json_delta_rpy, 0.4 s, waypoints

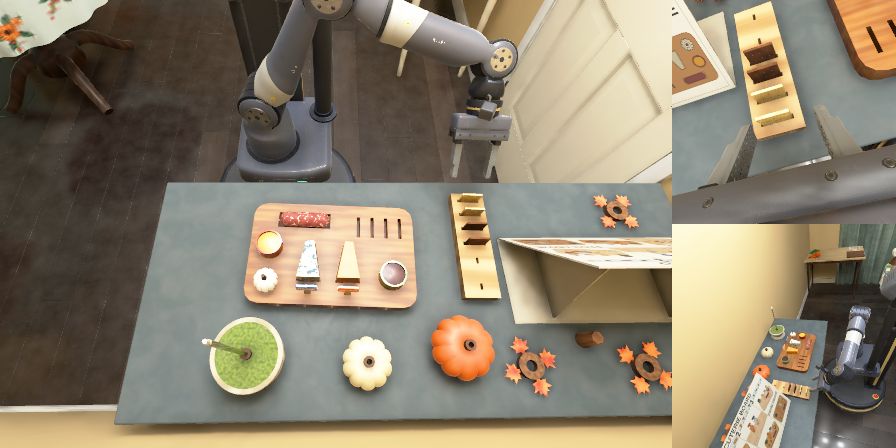R 310 483 100, 66 -3 -75, -3 -100 1, 62. Base. Camera 724 166 734, -41 3 -91, 1 100 2

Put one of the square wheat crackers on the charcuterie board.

{"arm": {"position": {"x": -4.7, "y": 18.8, "z": -5.2}, "rotation": {"roll": 0.2, "pitch": 0.0, "yaw": 0.2}}, "base": {"forward": 0.1, "left": -0.1, "turn_left": 0.0}}
